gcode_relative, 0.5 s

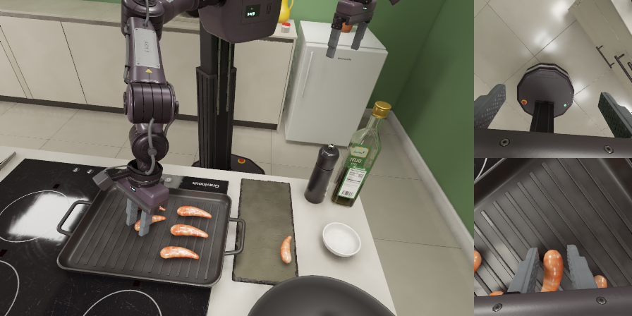R 508 -677 31, 6 -30 -95, -98 -22 1, 33. L 512 -27 307, 0 0 -100, 0 -100 0, 110. Camera 924 -775 567, -56 51 -65, 64 77 6

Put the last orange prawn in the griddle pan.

T1 G91 G1 X2.1 Y6.1 Z26.8 A-0.5 B-0.1 C1.4 S32.9
